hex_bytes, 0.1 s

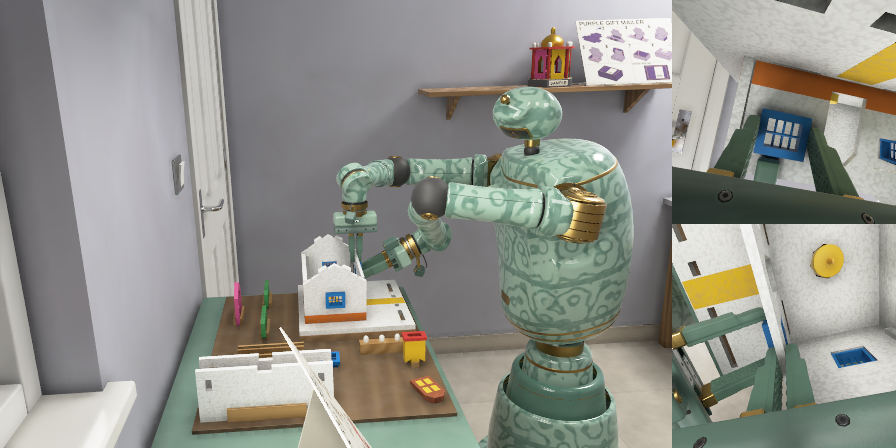R 37 535 1542, 0 100 0, -100 0 -7, 6. L 60 572 1536, -91 42 -7, 8 0 -100, 46. Base. Camera 1479, -1 28 96, 100 3 0

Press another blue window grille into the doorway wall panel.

800800800800800800F3580280B7FD80080080071B800800800
